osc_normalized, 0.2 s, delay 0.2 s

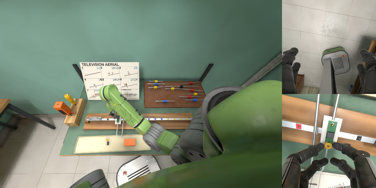R 466 -24 80, 7 -2 -100, 21 98 0, 18, tips 18 -17 147, 18 16 146, -18 10 144, -18 -10 143. L 19 541 134, 0 0 -100, 96 -28 0, 126, tips 18 74 147, 18 -74 147, -18 -74 147, -18 74 147. Base. Head -25 55. Camera 97 -29 774, 52 -24 -82, -42 -91 0

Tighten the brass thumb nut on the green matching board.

[0.000, 0.003, -0.001, 0.004, -0.001, 0.042, 0.69, 0.000, 0.000, 0.000, 0.000, 0.006, 0.000, 0.000, 0.019, 0.006, 0.000, -0.022, 0.006, 0.000, 0.000, 0.000, 0.000, 0.000, 0.000, -1.00, 0.000, 0.000, 0.000, 0.000, 0.000, 0.000, 0.000, 0.000, 0.000, 0.000, 0.000, 0.000, 0.000, 0.000, 0.000, 0.000, 0.000]
